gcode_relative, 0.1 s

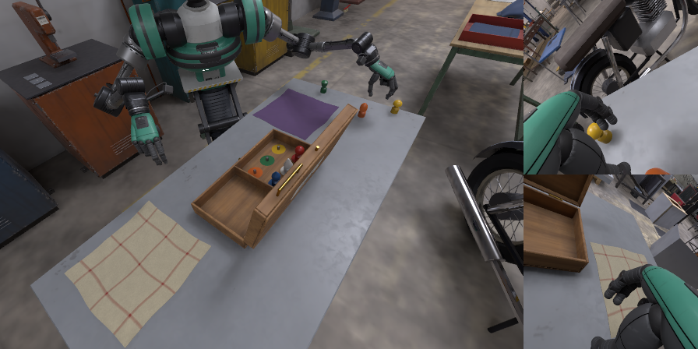R 503 -265 149, 9 1 -100, 100 0 9, 50, tips 15 14 124, 24 80 125, 6 80 125, -10 40 66, -22 39 60. L 440 637 112, 6 6 -100, -71 -70 -9, 51, tips 15 -14 125, 23 -80 126, 6 -80 125, -10 -40 66, -22 -39 60. Base. Camera 1156 -122 681, -63 19 -75, 34 94 -5

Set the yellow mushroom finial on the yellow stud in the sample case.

T1 G91 G1 X0.0 Y0.0 Z0.0 A0.0 B0.0 C0.0 S50.9
T2 G91 G1 X2.1 Y23.3 Z-0.8 A0.2 B0.0 C1.6 S51.0
